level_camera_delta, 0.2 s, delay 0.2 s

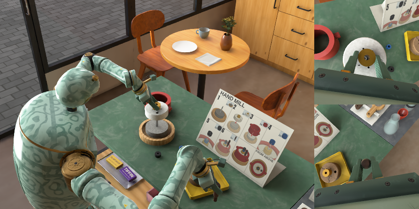R 226 1044 870, 55 83 4, 9 -1 -100, 21. L -5 1078 1429, 58 81 9, 15 1 -99, 42. Base. Camera 2034, 0 60 80, 100 0 0

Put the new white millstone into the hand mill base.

R499500499500500500479 L499510500500500499490 B500500500
